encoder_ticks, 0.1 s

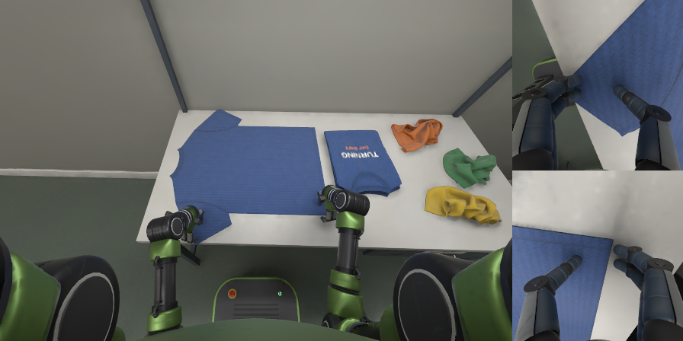R joints 13 -15 118 17 -66 153, 425 -272 817, 0 0 -100, -98 -20 0, 45, tips 0 -31 145, 12 31 147, -12 31 147. L joints 9 -28 127 20 -64 149, 346 230 818, 0 0 -100, 95 -32 0, 45, tips 0 32 146, 12 -31 147, -12 -31 146. Torso joints 630. Base. Head 0 57. Camera 99 0 1623, 54 0 -84, 0 -100 0
2200,1880,3387,2245,1292,3792,45,0,-31,145,12,31,147,-12,31,147,2152,1728,3495,2270,1325,3747,45,0,32,146,12,-31,147,-12,-31,146,630,0,0,2048,2048,2700

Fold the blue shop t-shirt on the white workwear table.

2200,1882,3381,2244,1294,3792,37,0,-27,145,12,26,147,-12,26,147,2151,1729,3490,2271,1329,3746,36,0,27,146,12,-26,147,-12,-26,146,630,0,0,2048,2048,2700
